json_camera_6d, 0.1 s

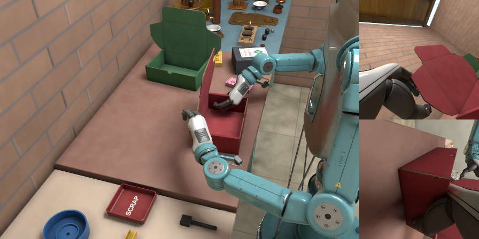R 149 -59 1349, -69 30 66, -31 70 -64, 4, tips 13 38 123, 21 56 124, 3 56 124. L 33 15 1087, -29 -12 95, 22 96 18, 30, tips 15 -25 124, 21 -70 125, 4 -69 125. Base. Camera 849, -5 -77 -64
{"right": {"position": [0.149, -0.059, 1.349], "rotation": [0.658, 0.645, 0.388, -0.307, 0.700, -0.644], "gripper": 0.004, "thumb": [0.013, 0.038, 0.123], "index": [0.021, 0.056, 0.124], "middle": [0.003, 0.056, 0.124]}, "left": {"position": [0.033, 0.015, 1.087], "rotation": [0.932, -0.266, 0.248, 0.224, 0.957, 0.184], "gripper": 0.030, "thumb": [0.015, -0.025, 0.124], "index": [0.021, -0.070, 0.125], "middle": [0.004, -0.069, 0.125]}, "base": [0.000, 0.000, 0.000]}

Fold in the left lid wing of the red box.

{"right": {"position": [0.151, -0.053, 1.357], "rotation": [0.654, 0.641, 0.401, -0.303, 0.708, -0.637], "gripper": 0.000, "thumb": [0.019, 0.065, 0.110], "index": [0.020, 0.040, 0.116], "middle": [0.004, 0.050, 0.121]}, "left": {"position": [0.058, 0.009, 1.094], "rotation": [0.933, -0.263, 0.247, 0.221, 0.958, 0.184], "gripper": 0.030, "thumb": [0.015, -0.024, 0.124], "index": [0.021, -0.070, 0.125], "middle": [0.004, -0.069, 0.125]}, "base": [0.000, 0.000, 0.000]}
